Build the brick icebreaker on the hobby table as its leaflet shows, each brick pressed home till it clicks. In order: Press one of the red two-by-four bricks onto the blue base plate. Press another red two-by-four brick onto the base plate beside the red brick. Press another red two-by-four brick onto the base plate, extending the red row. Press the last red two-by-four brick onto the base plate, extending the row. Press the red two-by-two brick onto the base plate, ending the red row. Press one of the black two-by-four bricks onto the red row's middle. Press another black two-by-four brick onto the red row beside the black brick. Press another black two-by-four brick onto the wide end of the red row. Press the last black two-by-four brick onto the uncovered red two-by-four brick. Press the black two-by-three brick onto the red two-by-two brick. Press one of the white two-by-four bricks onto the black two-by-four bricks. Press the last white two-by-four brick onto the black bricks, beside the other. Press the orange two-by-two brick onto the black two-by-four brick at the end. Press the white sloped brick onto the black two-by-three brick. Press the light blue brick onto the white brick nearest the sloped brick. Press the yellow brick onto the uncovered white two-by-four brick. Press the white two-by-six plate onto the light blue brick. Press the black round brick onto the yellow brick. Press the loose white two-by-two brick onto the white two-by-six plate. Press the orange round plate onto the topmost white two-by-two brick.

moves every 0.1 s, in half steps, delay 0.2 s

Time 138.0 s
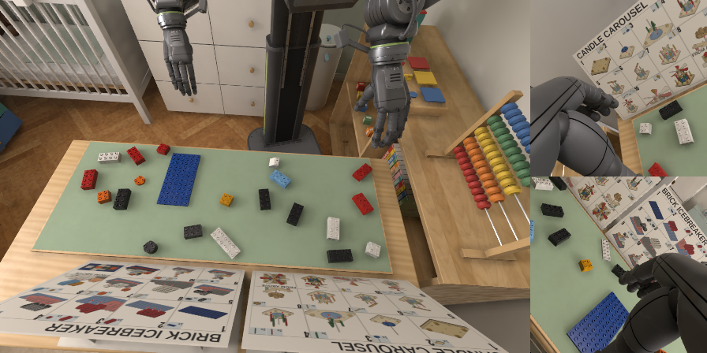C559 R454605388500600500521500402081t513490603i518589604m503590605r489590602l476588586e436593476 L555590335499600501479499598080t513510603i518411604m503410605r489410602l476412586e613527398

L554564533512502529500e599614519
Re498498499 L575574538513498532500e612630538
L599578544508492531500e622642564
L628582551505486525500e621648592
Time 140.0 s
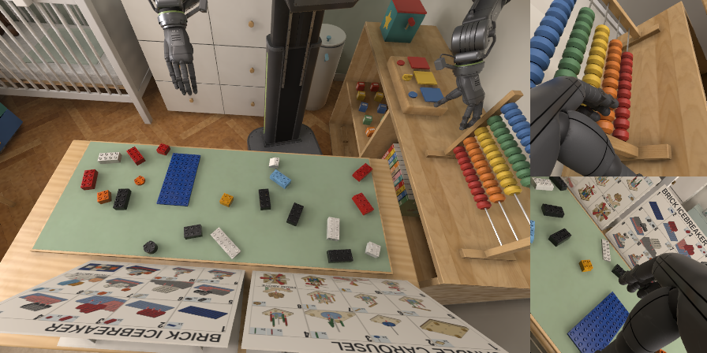C559 R455605388500600500521500402081t513490603i518589604m503590605r489590602l476588586e436593476 L641625379500600500454500589080t513510603i518411604m503410605r489410602l476412586e670572465

hold
L499498502
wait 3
R500500500
R507502495498496499500
R523504485498490496500
R545506472495480490500e496514465
R570508457493470486500e494522445
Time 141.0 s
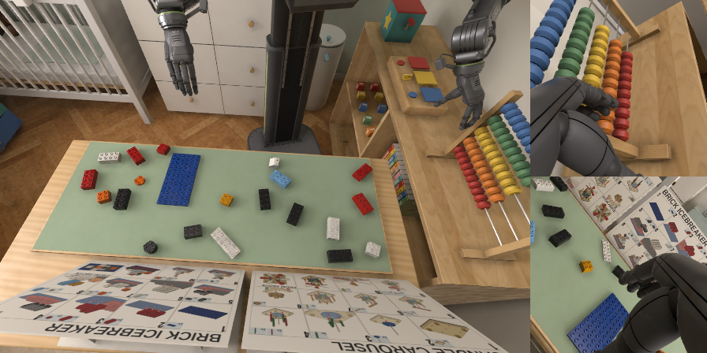C559 R455605387500600500522500403081t513490603i518589604m503590605r489590602l476588586e436593476 L641625379500600500454500589080t513510603i518411604m503410605r489410602l476412586e670572465

R592510447492460485500e493524428
R613510441490452484500e489518412 L499500502
R629508441489446485500e487514397
R638508449489440485500e487506389
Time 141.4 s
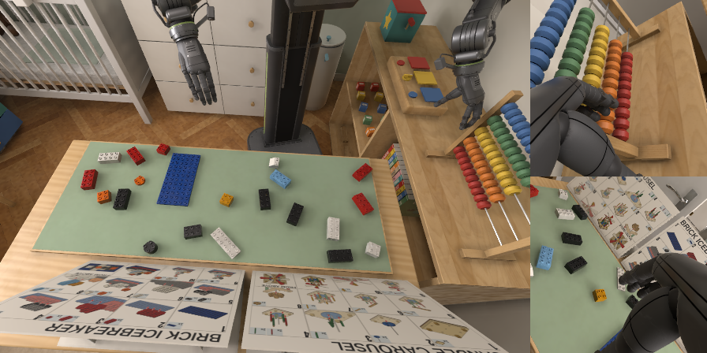C559 R471607378509600497543493410081t513490603i518589604m503590605r489590602l476588586e434596464 L641625379500600500454500589080t513510603i518411604m503410605r489410602l476412586e670572465

R640508459491438489500e488494385 L500498503
R632512471490438494500e489480386
R618518482493442499500e488468390
R597528491495446503500e488458400
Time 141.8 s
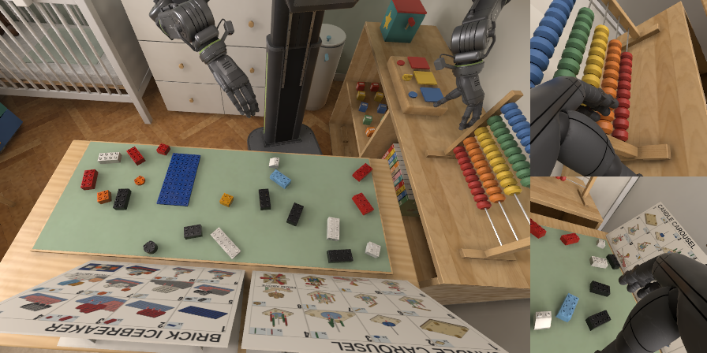C559 R495609370517599497572485432081t513490603i518589604m503590605r489590602l476588586e431595443 L641625379500600500454500589080t513510603i518411604m503410605r489410602l476412586e670572465

R572534498496454507500e489448412
R547540500498462512500e487440426
R521544503498470514500e485438440
R500544500498476514500e486438454
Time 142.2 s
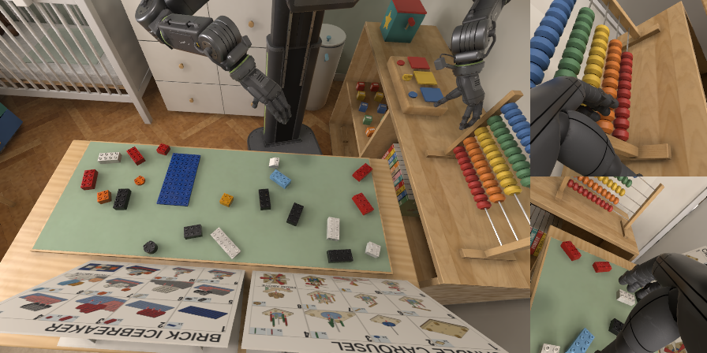C559 R510615368513599499589488457081t513490603i518589604m503590605r489590602l476588586e429587427 L641625379500600500454500589080t513510603i518411604m503410605r489410602l476412586e670572465

R486540501498482514500e486442467
R477534499500488513500e488450477
R476528501501494511500e492462485
R479520500501496508500e495474490
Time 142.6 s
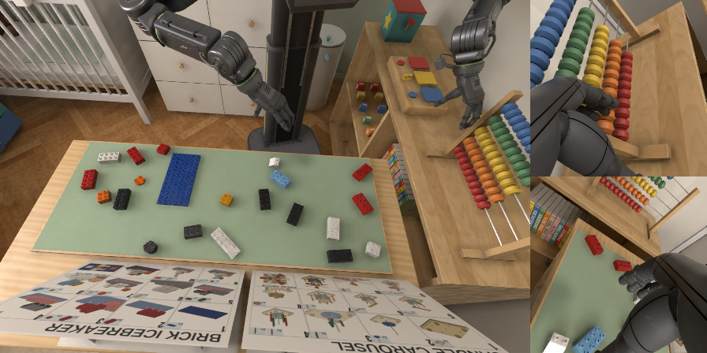C559 R508622368504600500595496468081t513490603i518589604m503590605r489590602l476588586e426577420 L641625379500600500454500589080t513510603i518411604m503410605r489410602l476412586e670572465

Re498488496
R493504502
hold
hold
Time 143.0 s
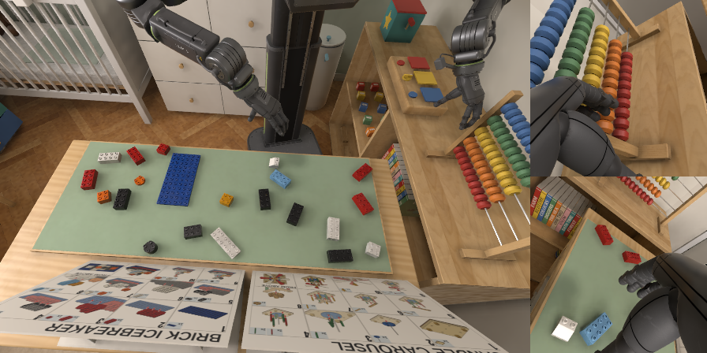C559 R506625368500600500595500470081t513490603i518589604m503590605r489590602l476588586e426573419 L641625379500600500454500589080t513510603i518411604m503410605r489410602l476412586e670572465

hold
hold
hold
R500498503
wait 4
Li501500500r500513501l500504502
Li502500500m501500500r500537494l502524506
Lm502500500r502553471l505549493
Lr502541456l506550469
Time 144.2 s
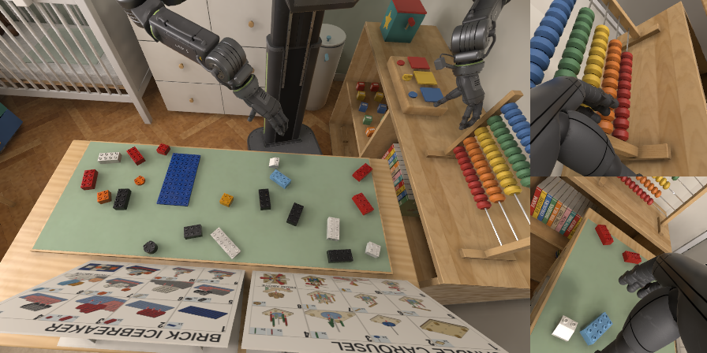C559 R506625368500600500595500470081t513490603i518589604m503590605r489590602l476588586e425573419 L641625379500600500454500589080t513510603i519411604m504410605r489426603l477419589e670572465

Lr502520464l504529462
Ll501507471
Lr500500496l500500490
Lr500499496l500500495
